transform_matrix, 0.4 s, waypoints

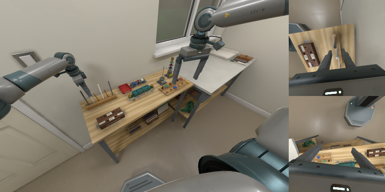R 478 -385 324, 0 0 -100, 0 100 0, 128. L 761 187 148, 2 -9 -100, 96 28 0, 42. Camera 134 -28 628, 67 -23 -70, -33 -94 0
right matrix: -1.000 0.001 -0.002 0.478 0.001 1.000 0.002 -0.385 0.002 0.002 -1.000 0.324; gripper: 0.128
left matrix: -0.275 0.961 0.024 0.761 0.957 0.276 -0.087 0.187 -0.090 -0.001 -0.996 0.148; gripper: 0.042

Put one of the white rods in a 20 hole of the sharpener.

right matrix: -1.000 0.001 -0.002 0.478 0.001 1.000 0.001 -0.385 0.002 0.001 -1.000 0.324
left matrix: -0.279 0.960 0.025 0.760 0.956 0.280 -0.087 0.187 -0.091 -0.001 -0.996 0.145
